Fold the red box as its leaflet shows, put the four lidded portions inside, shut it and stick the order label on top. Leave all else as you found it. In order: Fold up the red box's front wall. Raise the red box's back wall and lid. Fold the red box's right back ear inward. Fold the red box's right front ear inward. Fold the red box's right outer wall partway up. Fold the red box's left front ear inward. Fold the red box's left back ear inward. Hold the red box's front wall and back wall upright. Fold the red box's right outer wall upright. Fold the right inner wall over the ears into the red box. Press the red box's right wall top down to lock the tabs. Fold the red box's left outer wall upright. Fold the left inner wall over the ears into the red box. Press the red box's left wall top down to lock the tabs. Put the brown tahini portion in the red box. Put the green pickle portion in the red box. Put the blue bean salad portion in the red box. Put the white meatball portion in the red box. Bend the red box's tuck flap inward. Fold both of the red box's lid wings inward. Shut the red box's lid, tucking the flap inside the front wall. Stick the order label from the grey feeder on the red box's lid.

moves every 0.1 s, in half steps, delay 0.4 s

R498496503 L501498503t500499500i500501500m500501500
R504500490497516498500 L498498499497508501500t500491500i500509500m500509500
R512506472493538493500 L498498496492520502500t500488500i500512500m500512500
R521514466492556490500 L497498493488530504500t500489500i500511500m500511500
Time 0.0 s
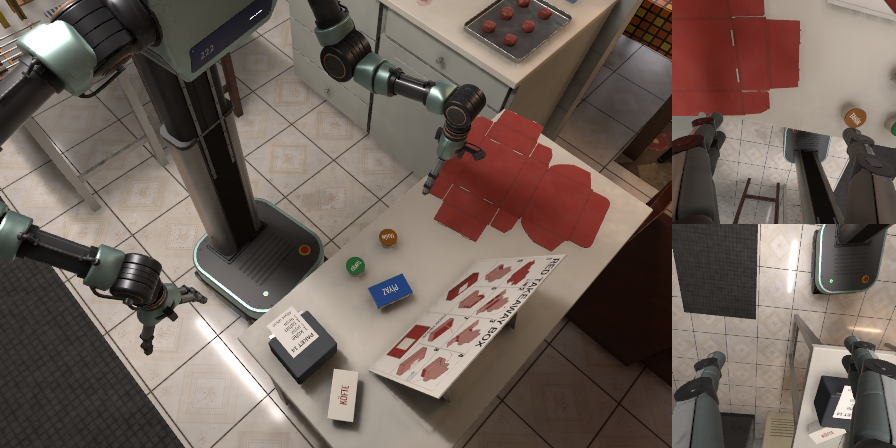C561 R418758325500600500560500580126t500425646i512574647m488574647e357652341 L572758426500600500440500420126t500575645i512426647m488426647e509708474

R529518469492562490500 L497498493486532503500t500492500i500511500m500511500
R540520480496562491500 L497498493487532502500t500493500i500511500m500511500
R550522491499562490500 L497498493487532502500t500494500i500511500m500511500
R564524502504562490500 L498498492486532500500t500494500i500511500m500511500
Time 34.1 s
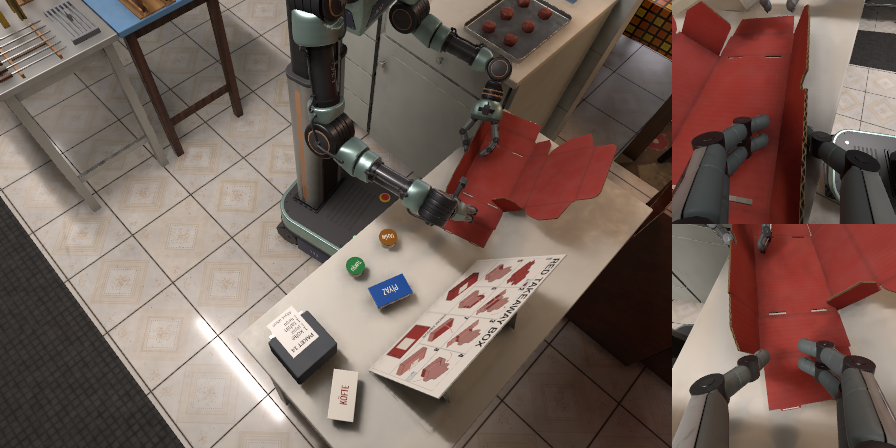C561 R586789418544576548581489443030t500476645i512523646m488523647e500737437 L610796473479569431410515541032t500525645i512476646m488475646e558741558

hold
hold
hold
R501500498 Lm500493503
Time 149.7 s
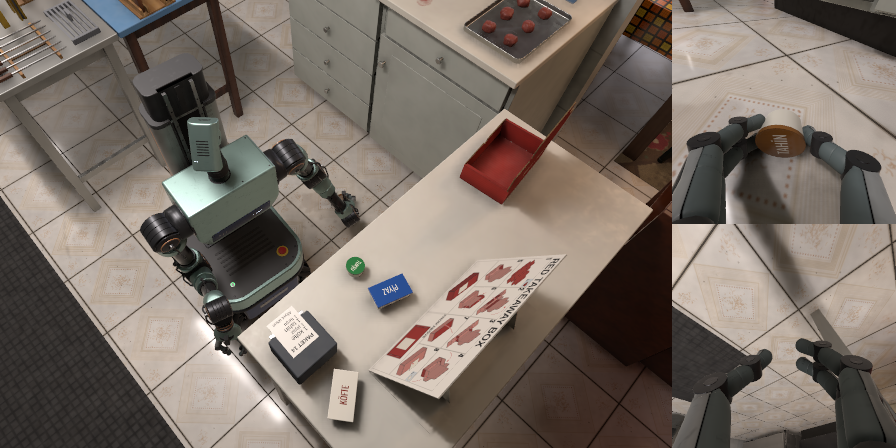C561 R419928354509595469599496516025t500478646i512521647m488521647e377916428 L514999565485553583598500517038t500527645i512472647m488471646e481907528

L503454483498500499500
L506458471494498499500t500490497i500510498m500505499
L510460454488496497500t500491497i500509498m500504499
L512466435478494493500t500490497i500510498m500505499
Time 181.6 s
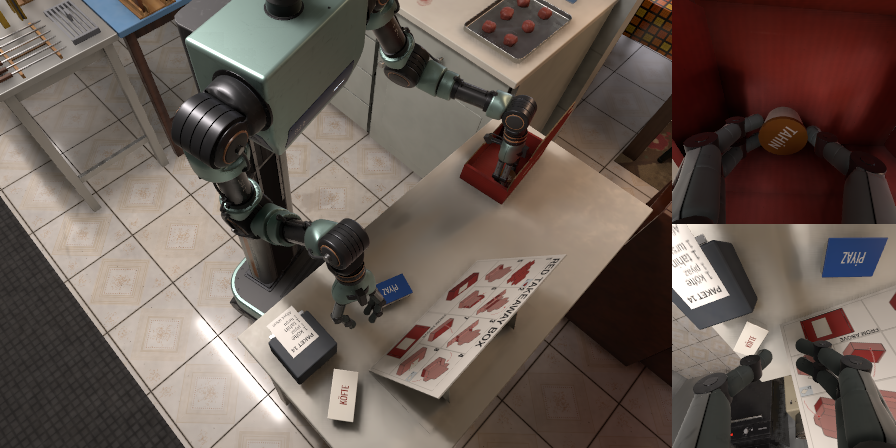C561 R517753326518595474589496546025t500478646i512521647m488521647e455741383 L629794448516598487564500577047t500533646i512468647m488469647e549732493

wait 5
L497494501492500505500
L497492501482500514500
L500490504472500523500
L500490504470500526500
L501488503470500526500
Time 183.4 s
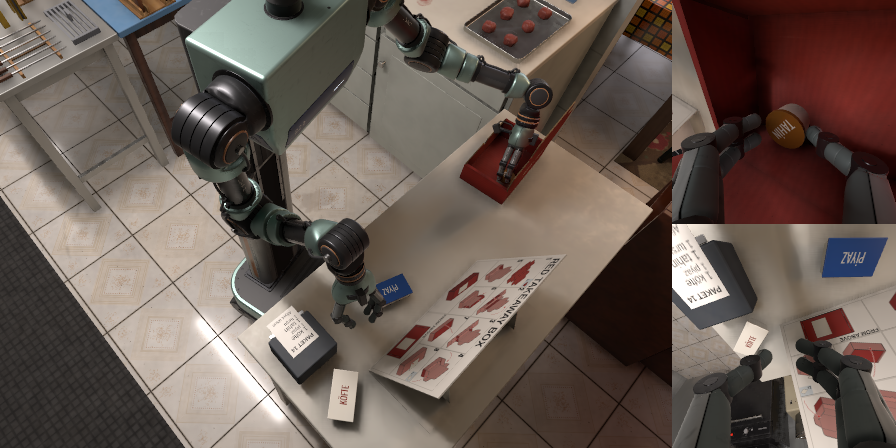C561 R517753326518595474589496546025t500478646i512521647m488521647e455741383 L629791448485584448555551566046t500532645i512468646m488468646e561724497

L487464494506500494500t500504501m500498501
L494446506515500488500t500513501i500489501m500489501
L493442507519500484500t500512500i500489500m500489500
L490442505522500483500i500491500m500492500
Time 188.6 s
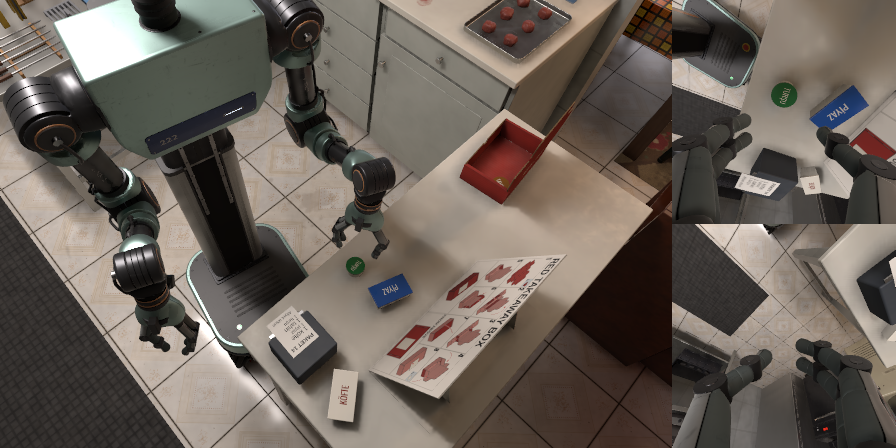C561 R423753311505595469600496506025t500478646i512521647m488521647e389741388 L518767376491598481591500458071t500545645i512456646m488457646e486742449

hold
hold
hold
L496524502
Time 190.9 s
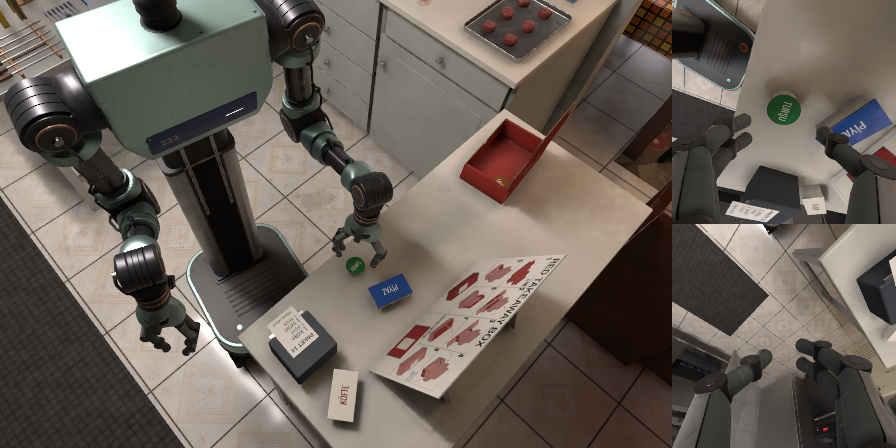C561 R423754311505595469600496506025t500478646i512521647m488521647e388741388 L518781376491598481591500458071t500545645i512456646m488457646e482741453

L497532501
L497534501
L499534502
L499522502
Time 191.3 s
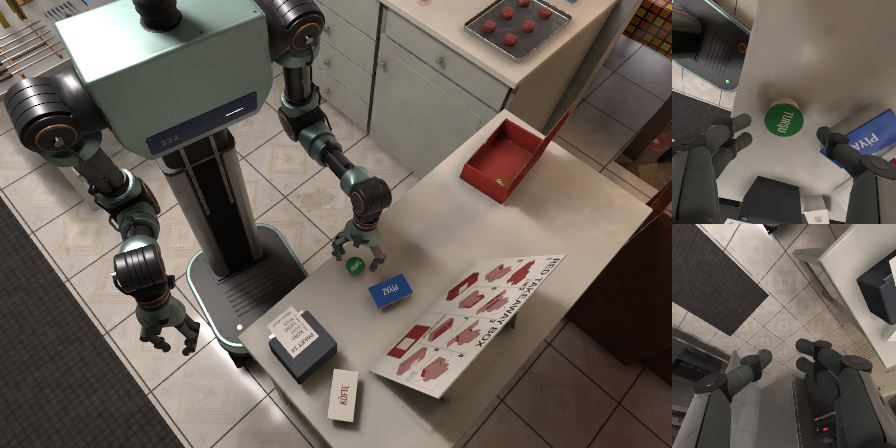C561 R423754311505595469600496506025t500478646i512521647m488521647e388741388 L518788376491598481591500458071t500545645i512456646m488457646e481741454

hold
hold
Lt500495500i500504500m500504500
Lt500488500i500512500m500512500
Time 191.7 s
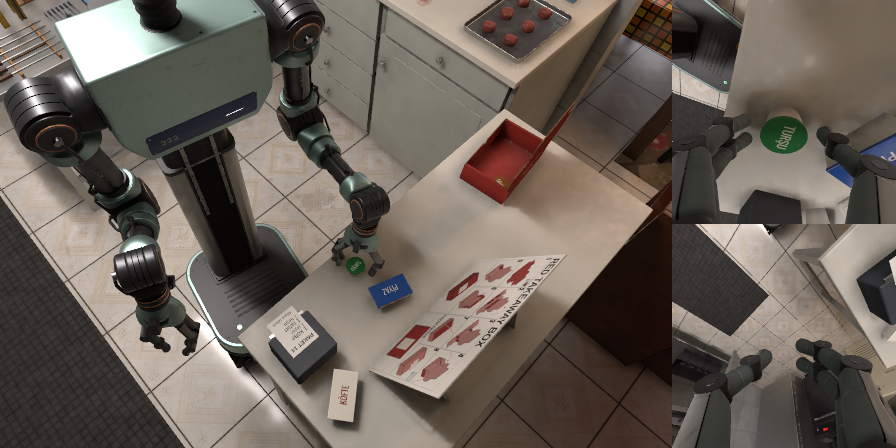C561 R423754311505595469600496506025t500478646i512521647m488521647e388741388 L518795376491598481591500458071t500545645i512456646m488457646e481741454

Lt500488500i500512500m500512500
Lt500488500i500512500m500512500
Lt500499500i500501500m500501500
Lt500494499i500504499m500504499
Lt500495500i500505500m500505500
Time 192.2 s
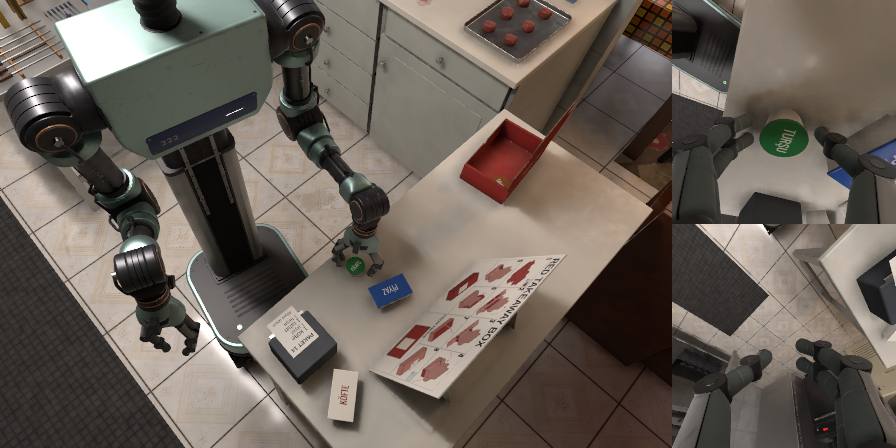C561 R423754311505595469600496506025t500478646i512521647m488521647e388741388 L518795376491598481591500458063t500540645i512460646m488461646e480741454

Lt500496500i500504500m500504500
Lt500501501i500504501m500499501
Lt500495499i500502500m500503499
Lt500489497i500506498m500508498
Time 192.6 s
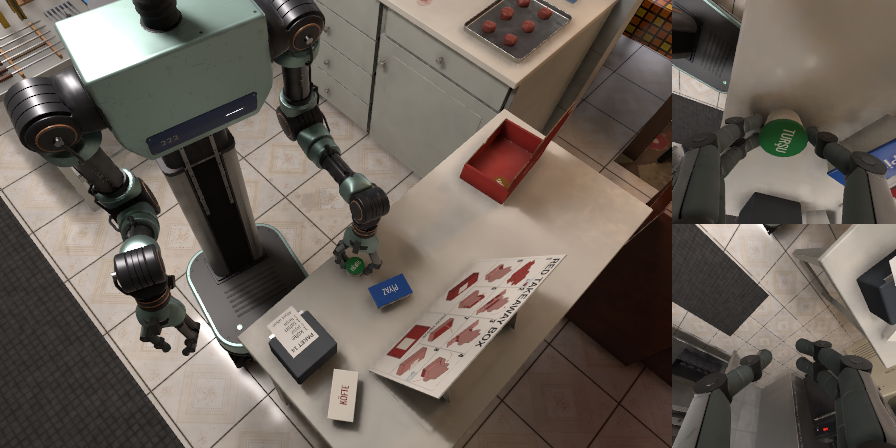C561 R423754311505595469600496506025t500478646i512521647m488521647e388741388 L518795376491598481591500458045t500532645i512469646m488469646e480741454

Lt500485495i500509497m500511497
hold
Lt500486497i500510498m500512498
Lt500487497
hold
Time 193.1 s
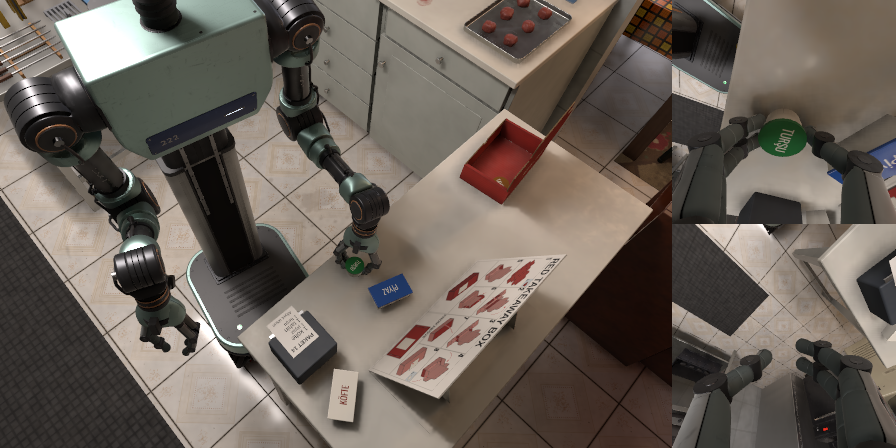C561 R423754311505595469600496506025t500478646i512521647m488521647e388741388 L518795376491598481591500458039t500528645i512472647m488471646e480741454

Lm500512497
hold
hold
hold
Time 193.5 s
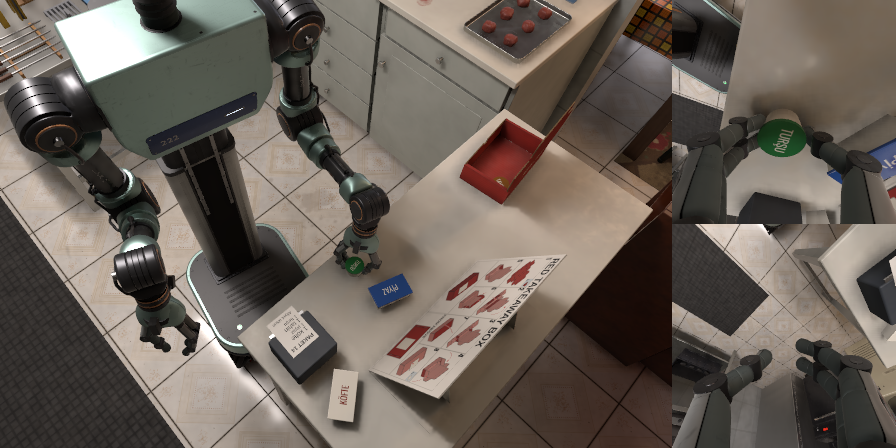C561 R423754311505595469600496506025t500478646i512521647m488521647e388741388 L518795376491598481591500458038t500527645i512473646m488472647e480741454

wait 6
L505472496
L510448492
L514434490
L512436491
L512434491
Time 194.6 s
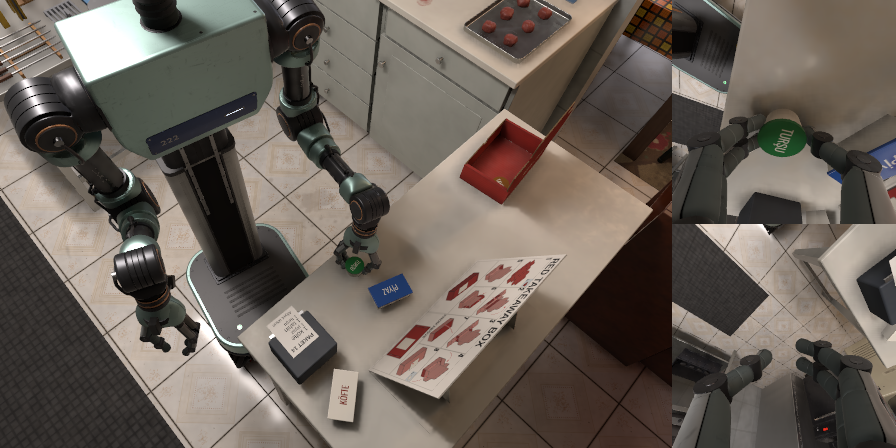C561 R423754311505595469600496506025t500478646i512521647m488521647e388741388 L518795376491598481591500458038t500527645i512473646m488472647e480741454

L512436491
L518438494500496500500
L529442499500490500500
L546458512500478500500
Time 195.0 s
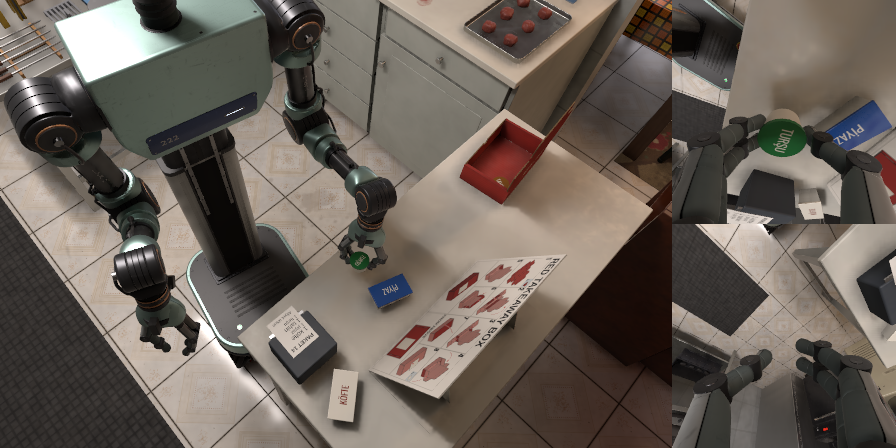C561 R423754311505595469600496506025t500478646i512521647m488521647e388741388 L521782374491598481591500459038t500527645i512473646m488472647e484741452

L564476526500468500500
L569488533500462500500
L569494536500460500500
L566498534500460500500
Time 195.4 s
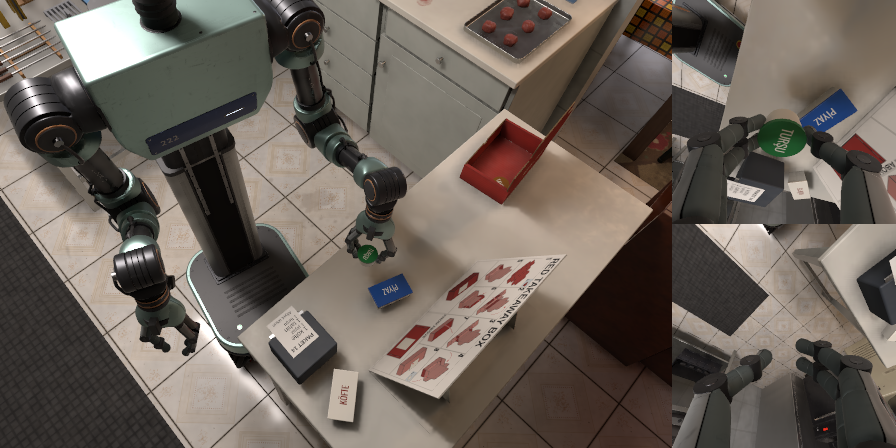C561 R423754311506595469600496506025t500478646i512521647m488521647e388741388 L526770373493598481593500463038t500527645i512473646m488472647e492741449

L566498534498460499500
L566498534498460499500
L564498533500462500500
L567498532500460500500
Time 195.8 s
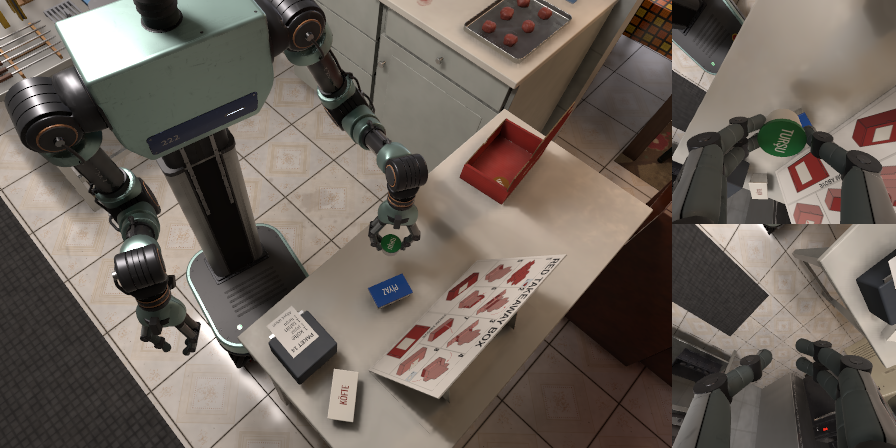C561 R423753311505595469600496506025t500478646i512521647m488521647e388741388 L540768379498598480599500489038t500527645i512473646m488472647e509736459

L567498532500460500500
L566498534500462500500
L563496532498464499500
L537496520498476499500
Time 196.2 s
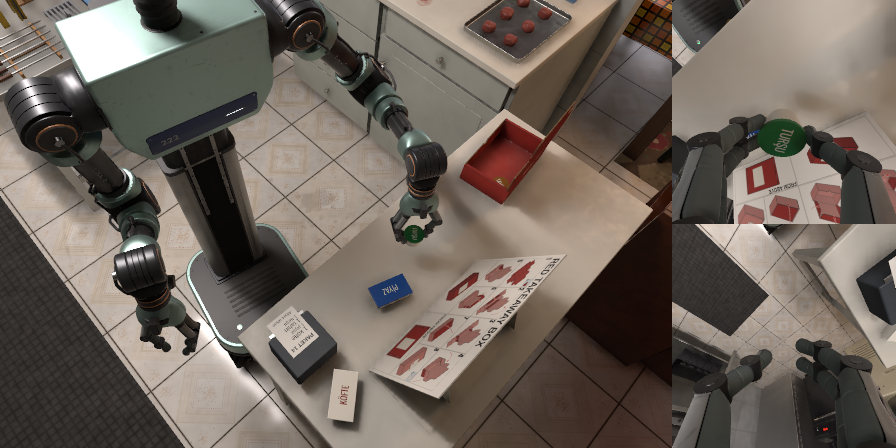C561 R423753311505595469600496506025t500478646i512521647m488521647e388741388 L554768386504598480598500518038t500527645i512473646m488472647e523726470

L512498507
L497498501
hold
hold
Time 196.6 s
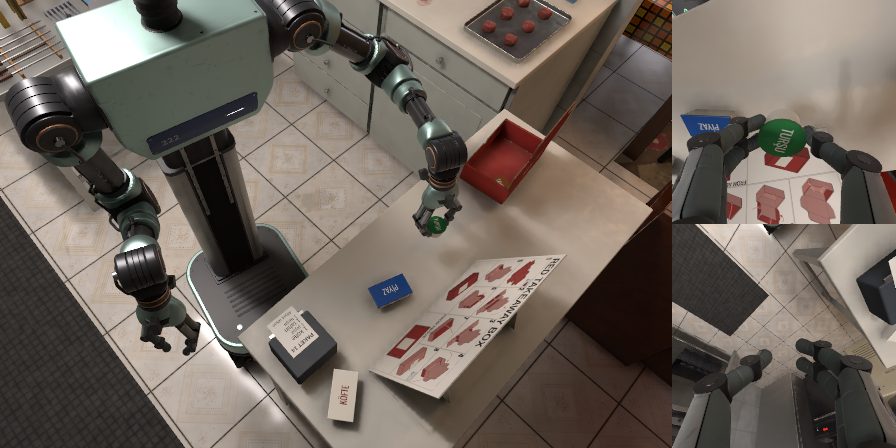C561 R423753311505595469600496506025t500478646i512521647m488521647e388741388 L568768392509598481590500544038t500527645i512473646m488472647e532716476

hold
hold
hold
L496498500
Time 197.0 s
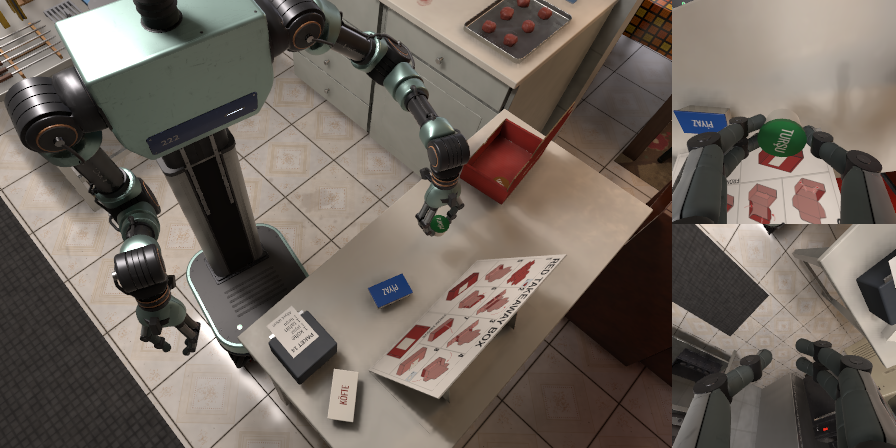C561 R423754311505595469600496506025t500478646i512521647m488521647e388741388 L569768393509598481589500545038t500527645i512473646m488472646e533715477

hold
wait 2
B502502504
B508510515
L499498502 B516522532
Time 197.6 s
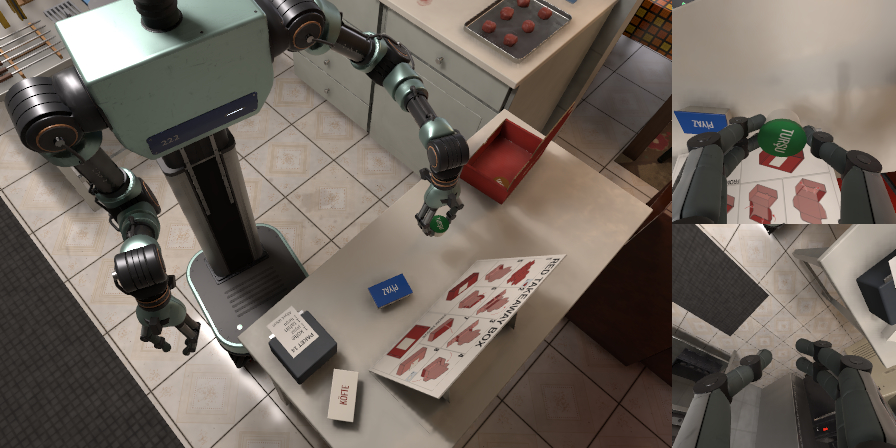C561 R423753311505595469600496506025t500478646i512521647m488521647e388741388 L568768393509598481589500545038t500527645i512473646m488472646e533715477

B524533547
B530542561
B534547568
B535550573
B534549570
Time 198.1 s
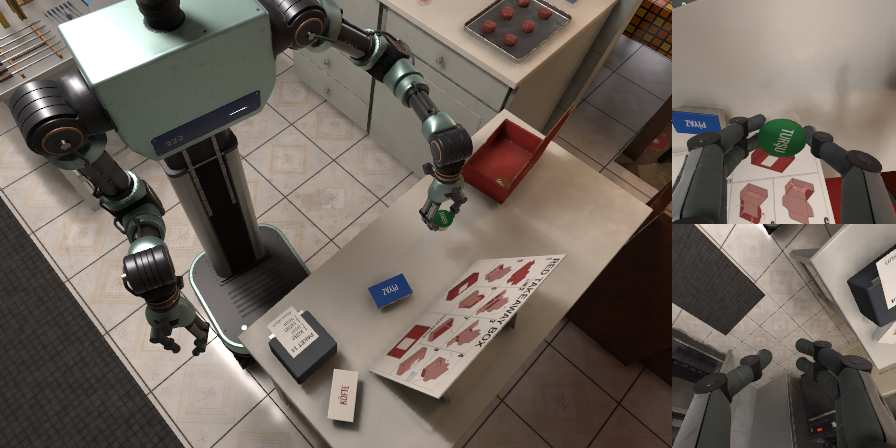C561 R431754310508595469599495510025t500478646i512521647m488521647e395741386 L573767398511598482587499549038t500527645i512473646m488472647e535715481

B532546566
B527538556
B520528543
B512516525
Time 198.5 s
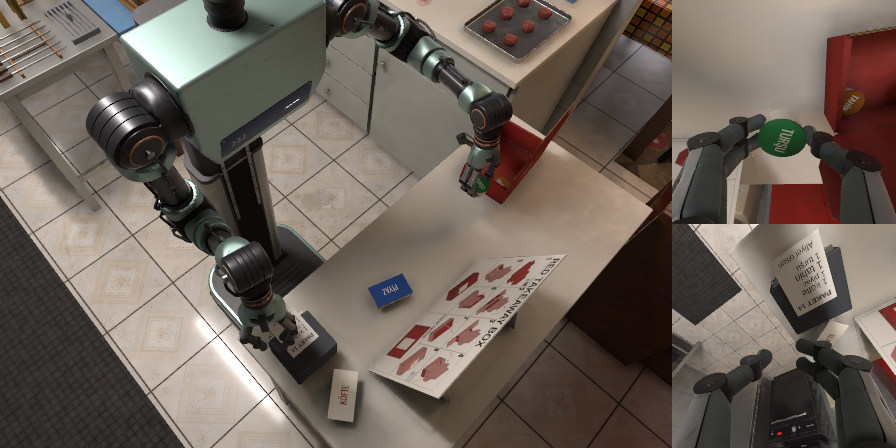C561 R478754314512595471596496528025t500478646i512521647m488521647e426741382 L601769427513598484577500564038t500527645i512473646m488472647e547715501

hold
hold
hold
hold
